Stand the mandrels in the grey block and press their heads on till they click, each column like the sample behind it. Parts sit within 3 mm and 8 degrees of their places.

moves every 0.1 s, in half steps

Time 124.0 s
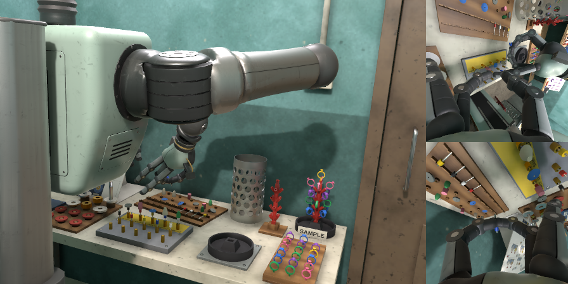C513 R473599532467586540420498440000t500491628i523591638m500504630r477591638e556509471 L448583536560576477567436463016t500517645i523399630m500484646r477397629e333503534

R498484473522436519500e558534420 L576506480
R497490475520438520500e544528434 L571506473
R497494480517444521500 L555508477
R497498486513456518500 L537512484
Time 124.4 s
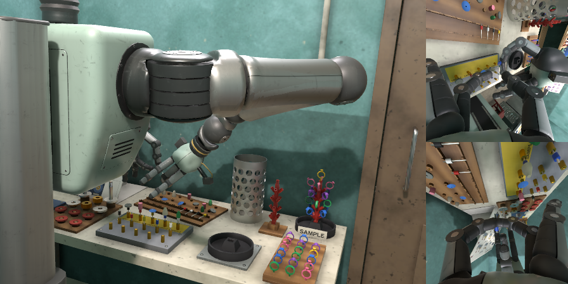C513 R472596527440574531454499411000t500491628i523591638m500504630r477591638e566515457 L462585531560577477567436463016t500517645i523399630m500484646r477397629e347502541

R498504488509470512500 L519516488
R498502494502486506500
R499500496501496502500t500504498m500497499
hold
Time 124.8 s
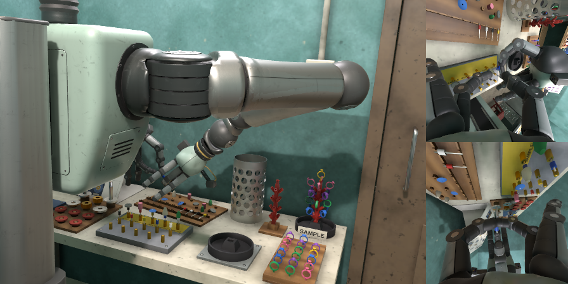C513 R472597526434570526463500407000t500491628i523591638m500504630r477591638e567517455 L464587531560576477567436463016t500517645i523399630m500484646r477397629e350503543

hold
hold
L499500498
R496500500 L497500499
R496500500
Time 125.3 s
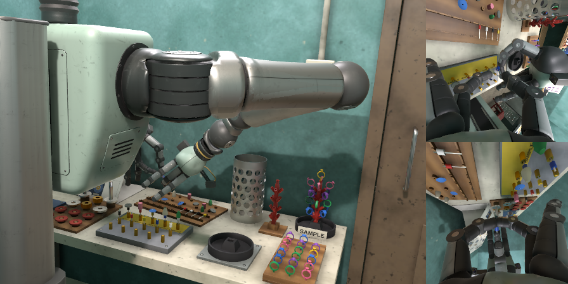C513 R472597526434570526463500407000t500492629i523591638m500504631r477591638e567517455 L464587531560576477567436463016t500517645i523399630m500484646r477397629e350504543

hold
hold
L504508494
L512516491
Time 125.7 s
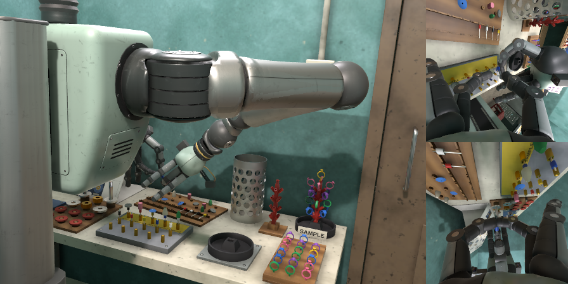C513 R471597526434570526462500407000t500492629i523591638m500504631r477591638e567517455 L464588530560576477567436463016t500517645i523399630m500484646r477397629e350504543

L515520490
L516518492
L512512493
L507506495
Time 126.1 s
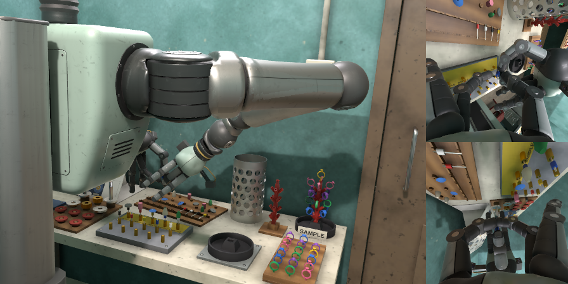C513 R472597527434570526462500407000t500492629i523591638m500504631r477591638e567517455 L468592529560576477567436463016t500517645i523399630m500484646r477397629e354506545

hold
hold
Lt500498500i500499499m500501500
Lt500495500m500505500
hold
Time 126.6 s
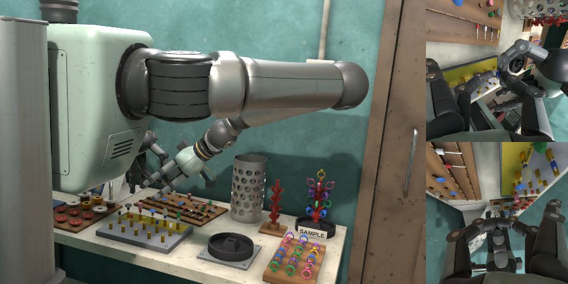C513 R472597526434570526462500407000t500492629i523591638m500504631r477591638e567517455 L468592529560576477567436463011t500515645i523399631m500486647r477397629e355506545

Lt500495500m500505500
Lt500495500m500505500
Lt500499500m500505500
Lt500501500m500502500
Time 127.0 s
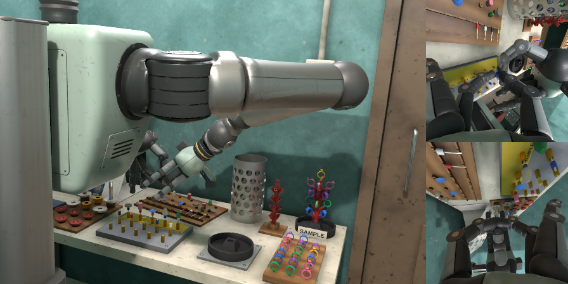C513 R472597526434570526462500407000t500492629i523591638m500504631r477591638e567517455 L468592529560576477567436463005t500513646i523399631m500490647r477397629e355506545

Lt500496498i500499499m500505498r500501501
Lt500492497i500501501m500509496r500505505
Lt500489496i500505504m500512494r500506505
Lt500490496i500507506r500506505
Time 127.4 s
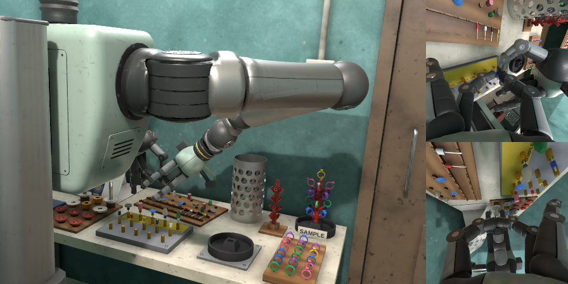C513 R472597527434570526462500407000t500492629i523591638m500504631r477591638e567517455 L468592529560576477567436463002t500512645i523402634m500491646r477402633e355506545

Li500507506m500512494r500506505
Li500506505r500506505
Li500505504r500507505
hold
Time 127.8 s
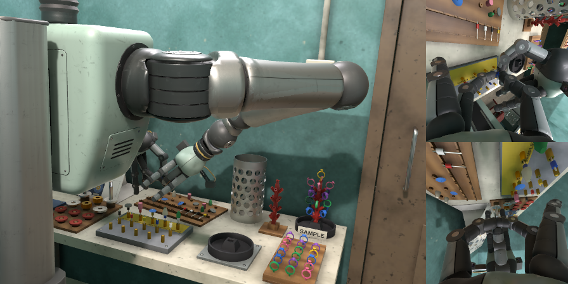C513 R472597527434570526462500407000t500492629i523591638m500504631r477591638e567517455 L468592529560576477567436463002t500511645i523409639m500491646r477409639e355507545

Ri500504497m500497499
Rt500501499i500501499m500499500 Lr500504502
Rt500499500i500501500m500501500 Lr500505503
hold
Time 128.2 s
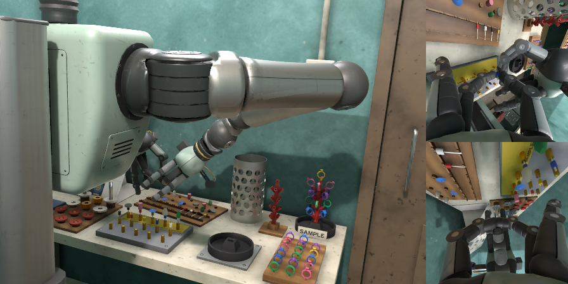C513 R472597527434570526462500407000t500491629i523591639m500504631r477591638e567517455 L468592529560576477567436463002t500511645i523412641m500491646r477414641e355507545

Rt500498500i500501499m500502500 Li500499499r500505503
Rm500502500
Rt500496500m500504500
Rt500493500i500503498m500508500r500504497
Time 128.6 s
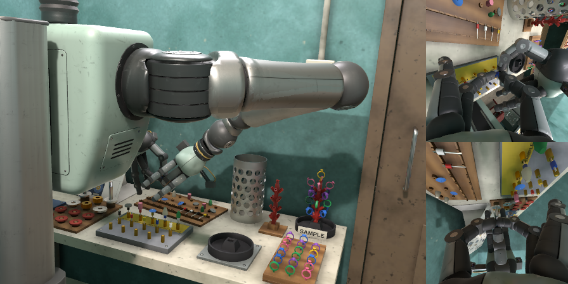C513 R472597526434570526462500407001t500489629i523591638m500507631r477591638e567517455 L468592529560576477567436463002t500511645i523415642m500491646r477418644e355507545

Ri500507495m500508500r500508495
Rt500496500i500509493r500509494
Rt500499500i500507494r500507494
Ri500505496r500504496
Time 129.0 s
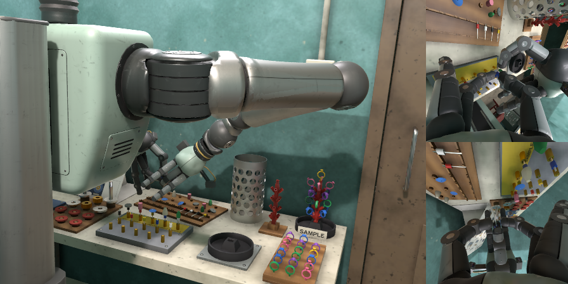C513 R472597526434570526462500407012t500484629i523599632m500514631r477600632e567517455 L468592529560576477567436463002t500511645i523415643m500491646r477418644e355506545

R501498497i500503497 L497496499
R514496492499502498500i500504497 L488482507501498502500
R525492488499508496500i500502498 L473466519502496506500
R522492491495522491500 L461454532504488509500e469460482
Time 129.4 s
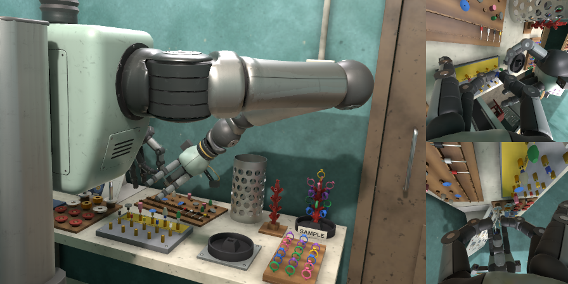C513 R476596525437572529458499409012t500484629i523602630m500514631r477602629e568516452 L464587532559578479570438465002t500511645i523415643m500491646r477418644e352504543

R515498499491536486500 L451448540505480513500
R510508505487548482500i500502498e487480527 L440450538506472521500
R509514512481558479500i500503497e473474553 L433460526506464528500
R506516517478562481500e457472574 L431478505504458533500
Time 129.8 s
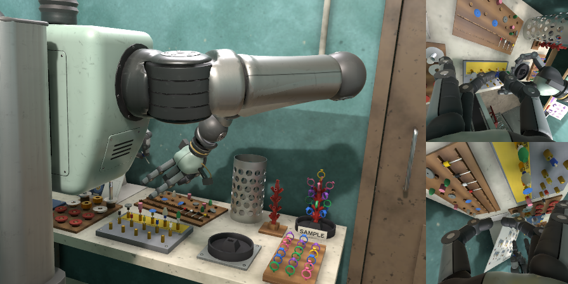C513 R478599527461583539426497432012t500484629i523600631m500514631r477602629e566512457 L450578539548588495586452481002t500511645i523415643m500491646r477418644e344494538

R505518519477562483500 L436492484501454536500
R506522521475562486500 L448508464500452539500
R505522524474562488500 L462520446497454537500e585448510
R505526524471562492500 L484534429495454536500
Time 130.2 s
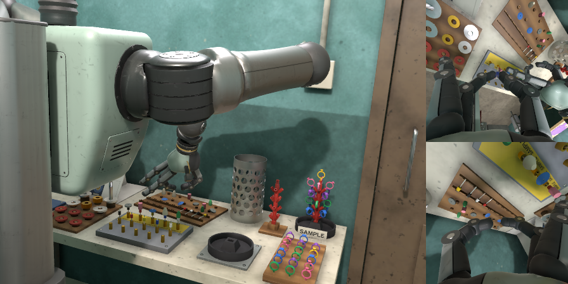C513 R480604533487593534404496474012t500484629i523600631m500514631r477602629e552508475 L439581531522597506596478515002t500511645i523415643m500491646r477418644e353484537

R505528524471562496500 L506542419491456533500
R505528524472562500500 L529550412489462528500
R504528522473562502500e448516543 L547552409490466523500
R503530520474560505500 L558552412490472519500
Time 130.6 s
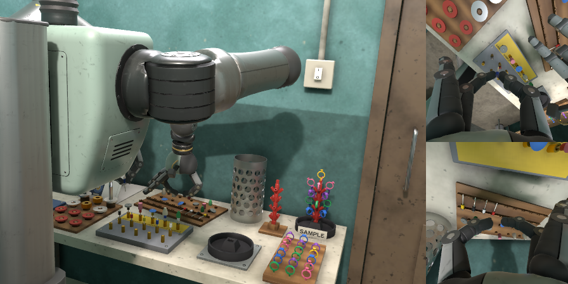C513 R481611538499599516403495522012t500484629i523600631m500514631r477602629e539511487 L446593512500600502590499543002t500511645i523415643m500491646r477418644e386482541

R503530518475558507500 L566548415490478514500
R502528512479548508500 L573544423491484510500
R502524506488534507500 L571540433494488507500e604538475
R501524502493518505500 L559534446497492503500
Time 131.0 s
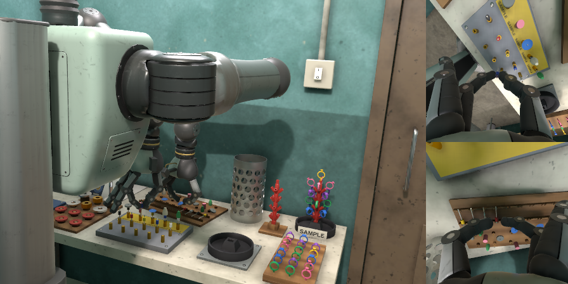C513 R482617540496600503415495553012t500484629i523600631m500514631r477602629e534517491 L461602496493600496585508553002t500511645i523415643m500491646r477418644e414491537

R499524498 L543526462499494503500
R497516497 L522526479
L506524493
L498514501
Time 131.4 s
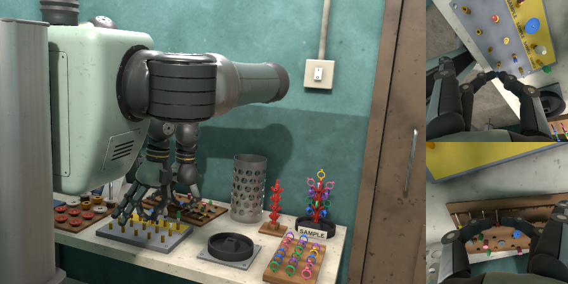C513 R482620540495600502415495553012t500484629i523600631m500514631r477602629e534520491 L466608492492600495583510554002t500511645i523415643m500491646r477418644e423497534

R498498501 L497504499499500498500
hold
hold
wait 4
R497496499
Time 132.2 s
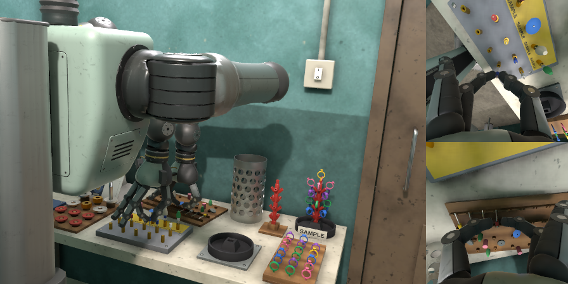C513 R482620540495600502415495553012t500484629i523600631m500514631r477602629e534520491 L466608492492600495583509554002t500511645i523415643m500491646r477418644e423497534

hold
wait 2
L497500499
L499504498
L499506498
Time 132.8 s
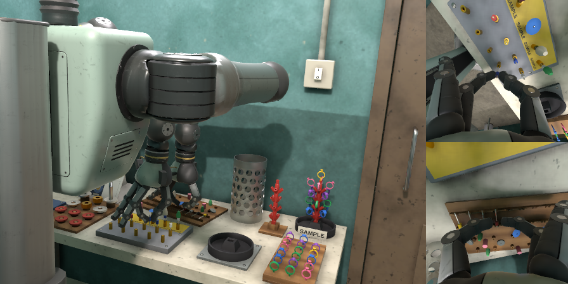C513 R482620540495600502415495553012t500484629i523600631m500514631r477602629e534520491 L466609492492600495583509554002t500511645i523415643m500491646r477418644e423498534

L499508498
L499510498
L499510498
L499510498
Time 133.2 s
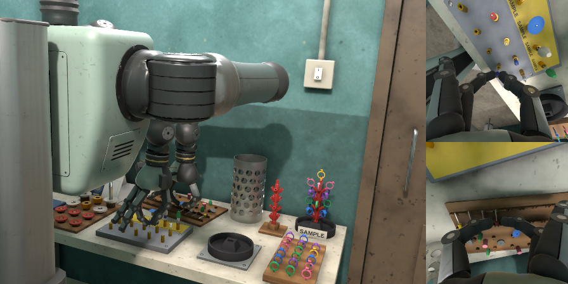C513 R482620540495600502415495553012t500484629i523600631m500514631r477602629e534520491 L466611492492600495583509554002t500511645i523415643m500491646r477418644e424499534

L499510498
L499510498
L497510499
L497510499
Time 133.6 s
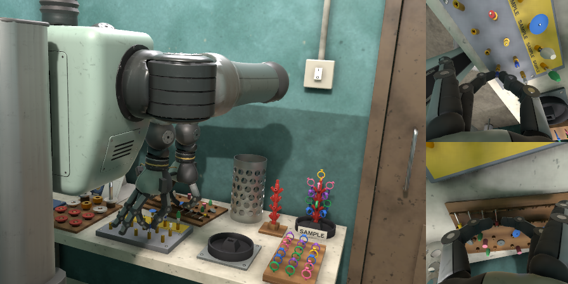C513 R482620540495600502415495553012t500484629i523600631m500514631r477602629e534520491 L466614492492600495583509554002t500511645i523415643m500491646r477418644e424501534

hold
hold
R499508496
R499516496502502499500 Lt500490496m500515494
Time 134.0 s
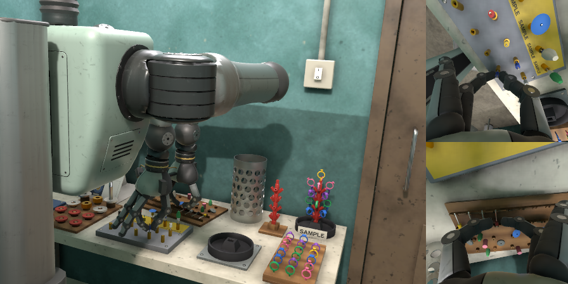C513 R482621540495600502415495553012t500484629i523600631m500514631r477602629e534520491 L466614492492600495583509554002t500511645i523415643m500491646r477418644e424502535

R499518498 L499500498t500489495m500515493
R499516498
R499512498
R499506498 Lt500490496m500516493
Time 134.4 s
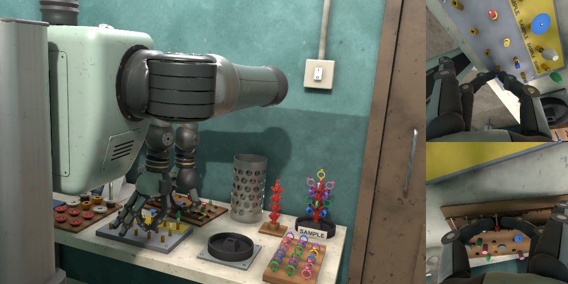C513 R482624540496600503416495553011t500485628i523600631m500514631r477602629e533522492 L466614492492600495583509554002t500511644i523415643m500491646r477418644e424502534

R499506498
Rt500500502i500502498m500498500 Lt500492497i500497498m500512495
Rt500503502m500495500 Lt500497499i500499499m500504498
Rm500495500 Lt500501500i500499500m500499500
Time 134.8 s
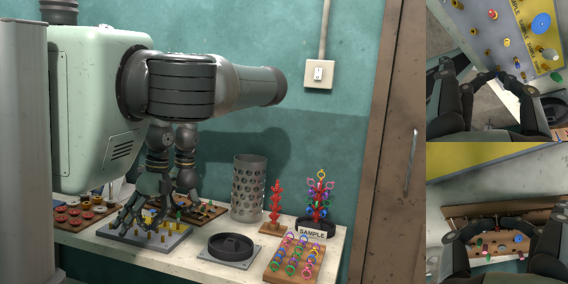C513 R482624540496600503416495553009t500486628i523600632m500512631r477602629e533522492 L466614492492600495583509554002t500511645i523416643m500491646r477418644e424502534

Rt500503501i500503497m500495500
Rt500503501m500495500 L497500499t500501500i500498499
Rt500503501m500495500 Lt500501500m500500499
Rt500503501 Lt500503500i500497498m500497500r500497499
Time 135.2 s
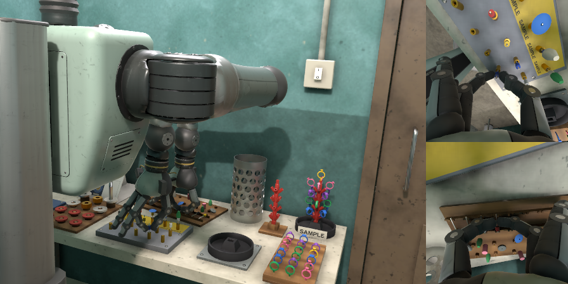C513 R482624540496600503416495553000t500490628i523599632m500507631r477602629e533522492 L466614492492600495583509554006t500512645i523415642m500489647r477418644e424502535

Rt500503501 Lt500506500i500493495m500494500r500492495
Rt500499500m500498498 Li500490493m500495500r500490493
Rt500501499i500502498m500494496r500498502 Lt500503500i500492494m500497500
Ri500500499r500496503 Li500487490r500485489
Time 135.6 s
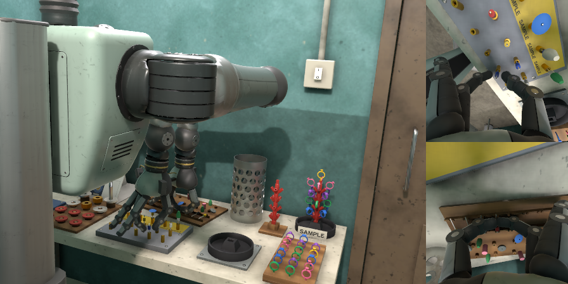C513 R482624540496600503416495553000t500491628i523599633m500505630r477602629e533522492 L466614492492600495583509554015t500517645i523409639m500484646r477413641e424502535

Ri500499501m500495498r500495504 Li500491493
Ri500499501r500495504
Rt500502499r500496503 Lr500493494
Rr500496503 Li500496496
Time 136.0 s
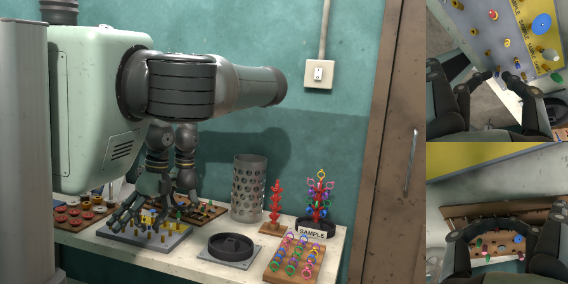C513 R482624540496600503416495553000t500491628i523596635m500504630r477598633e533522492 L466614492492600495583509554016t500517645i523402633m500484646r477401632e424502535

R500502496 L499496498i500496496r500496497
R504490494500498500500 L500478500502504499500
R512476491500496500500r500496503 L498460505503508497500i500498498
R532468483504490499500 L493450515508518488500r500499499
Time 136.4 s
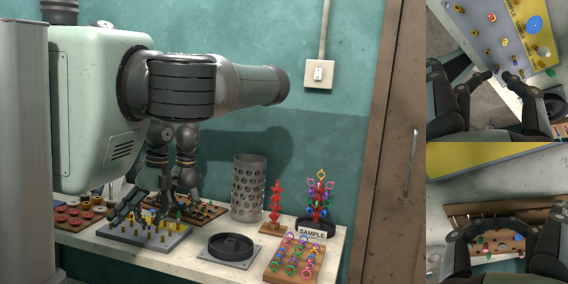C513 R483622540496600503415495552000t500491628i523596635m500504630r477595635e535521491 L466610493493600496585508552016t500517645i523402633m500484646r477398629e423499534

R552466474507482495500t500503498i500499500r500497503 L488446530514532480500
R569460463512468493500e564456450 L483440551515542471500i500495495e415438519
R577454454518456491500e578452430 L479438568514548465500
R567454451522446491500i500496503r500499500e581458416 L475438580513552461500
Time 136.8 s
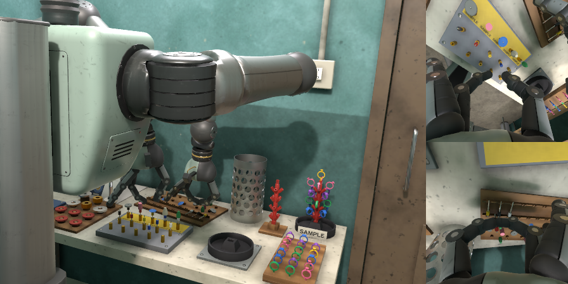C513 R498613532498599512405495530000t500491628i523595635m500504630r477592638e549512479 L464597504515599506596484524016t500517645i523403634m500484646r477397629e405486538

R549462454525440493500m500497499r500501499e572470413 L476444584509554460500
R529468463526440496500 L480452582503552463500
R516472468526442501500r500499500 L483458579500552461500
R503476473527442503500 L491468572497550463500
